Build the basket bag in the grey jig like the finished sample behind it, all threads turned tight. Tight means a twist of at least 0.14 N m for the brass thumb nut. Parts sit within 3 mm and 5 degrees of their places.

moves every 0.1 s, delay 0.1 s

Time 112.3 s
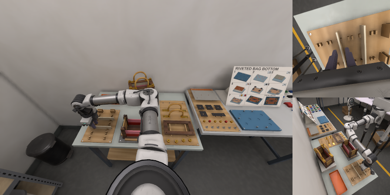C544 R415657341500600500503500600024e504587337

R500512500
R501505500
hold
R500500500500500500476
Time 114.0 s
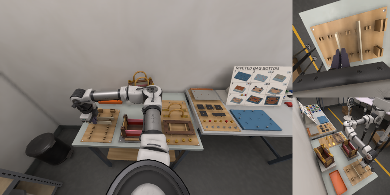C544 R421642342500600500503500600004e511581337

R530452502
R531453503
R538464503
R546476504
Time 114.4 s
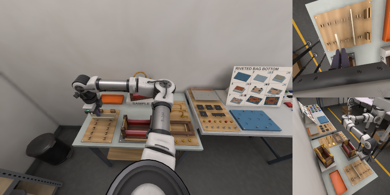C544 R432625343500600500503500600004e520573335

R553489505
R555496505e549505481
R557500504
R557501505
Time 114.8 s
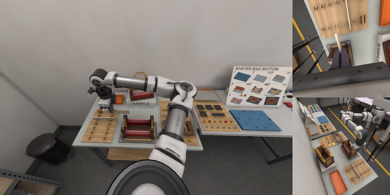C544 R453621344500600500503500600004e539571329

R557501505
R555502505500500499500
R546508504
R534515503
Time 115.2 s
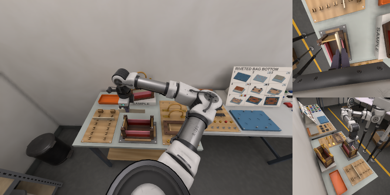C544 R478622347500600500503500600004e561574315

R518521501
R506521501
R501514500
R500505500
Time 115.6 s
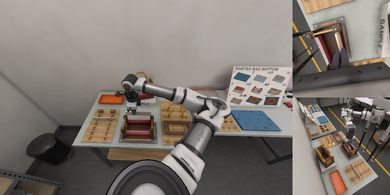C544 R483630347500600500503500600004e565578311

hold
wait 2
R499502500
R499505499
R500506499
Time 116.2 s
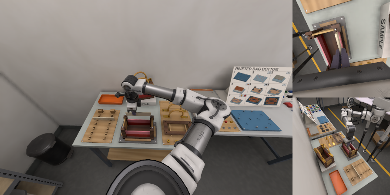C544 R482631347500600500503500600004e565578311

R500506500
R500504500
R500502500
hold
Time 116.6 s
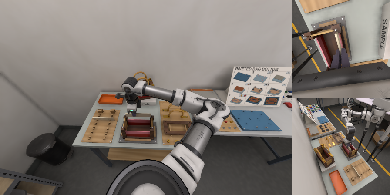C544 R482633347500600500503500600004e565579311

hold
R500508500
R500515500
R500518500
R500514500e501510499
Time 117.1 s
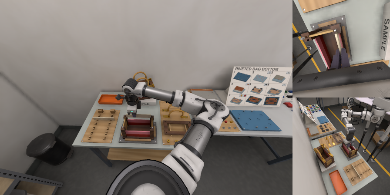C544 R482636346501600500503500600004e565581311

R500510500e501509499
R500507500
hold
hold
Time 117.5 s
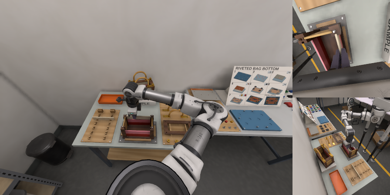C544 R483639346500600500503500600004e565583311

hold
R500500500500500500513
hold
hold
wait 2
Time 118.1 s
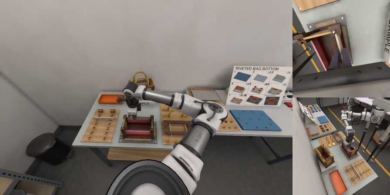C544 R482640347500600500503500600016e565583311

hold
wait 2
R500489500
R498477500500500500507
R487466502
